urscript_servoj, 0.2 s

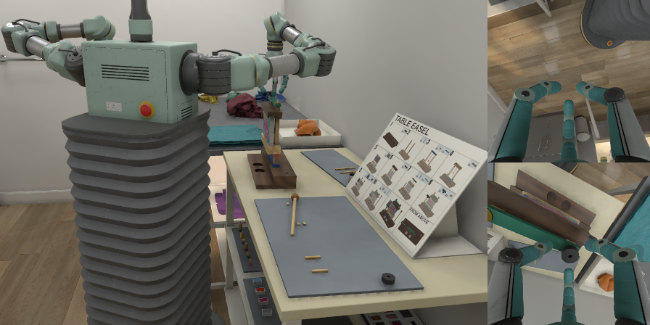R joints 95 45 -73 97 -138 139 159, 505 -260 306, 2 1 -100, 94 35 2, 58, tips 0 -37 147, 33 18 147, -32 18 147. L joints 133 75 -116 133 146 -116 140, 318 350 281, 0 0 -100, -71 -71 0, 29, tips 0 22 147, 19 -11 147, -20 -11 147. Torso joints 394. Base. Camera -1034 -665 571, 89 30 -33, 32 -95 2
servoj([1.6513, 0.7867, -1.2773, 1.6931, -2.4037, 2.4241, 2.7821]) # right
rq_move(151) # right
set_thumb([0.000, -0.037, 0.147]) # right
set_index([0.033, 0.018, 0.147]) # right
set_middle([-0.032, 0.018, 0.147]) # right
servoj([2.3183, 1.3133, -2.0279, 2.3277, 2.5535, -2.0189, 2.4406]) # left
rq_move(203) # left
set_thumb([0.000, 0.022, 0.147]) # left
set_index([0.019, -0.011, 0.147]) # left
set_middle([-0.020, -0.011, 0.147]) # left
set_torso([0.394])
set_base([0.000, 0.000, 0.0000])

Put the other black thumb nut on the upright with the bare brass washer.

servoj([1.6739, 0.7846, -1.2835, 1.6863, -2.3988, 2.4391, 2.7719]) # right
rq_move(150) # right
set_thumb([0.000, -0.037, 0.146]) # right
set_index([0.033, 0.019, 0.146]) # right
set_middle([-0.032, 0.018, 0.146]) # right
set_middle([-0.019, -0.011, 0.146]) # left
set_base([0.000, 0.000, 0.0001])
